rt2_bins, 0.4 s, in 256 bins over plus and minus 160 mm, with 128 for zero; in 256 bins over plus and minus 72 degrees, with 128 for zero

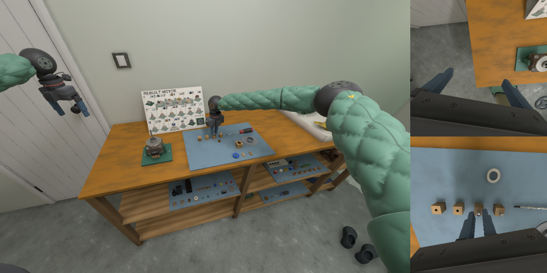R 878 4 910, 0 0 -100, 55 -83 0, 17. L 656 651 1149, 0 0 -100, 0 -100 0, 110. Camera 149 12 1461, 78 6 -63, 7 -100 0

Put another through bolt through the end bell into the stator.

0 128 128 128 128 128 128 224 128 128 128 128 128 128 0
